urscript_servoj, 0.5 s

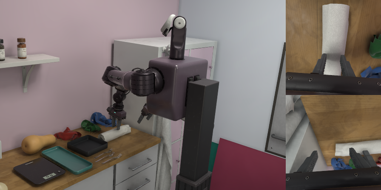R joints -24 -5 -8 132 40 -75 -38, 410 -226 1003, 50 0 -87, 0 100 0, 80. L joints 85 -16 -120 49 -62 8 70, 532 -98 951, 11 0 -99, 99 0 11, 34. Torso joints 882. Base. Camera -764 1255 1708, 60 -75 -27, -77 -64 6
servoj([-0.4188, -0.0831, -0.1449, 2.3032, 0.7012, -1.3049, -0.6690]) # right
rq_move(70) # right
servoj([1.4831, -0.2795, -2.0978, 0.8623, -1.0783, 0.1467, 1.2291]) # left
rq_move(175) # left
set_torso([0.882])
set_base([0.000, 0.000, 0.0000])

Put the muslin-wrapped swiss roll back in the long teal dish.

servoj([1.4895, -0.2750, -2.0919, 0.8723, -1.0846, 0.1459, 1.2312]) # left
rq_move(113) # left
set_base([0.000, 0.000, 0.0002])
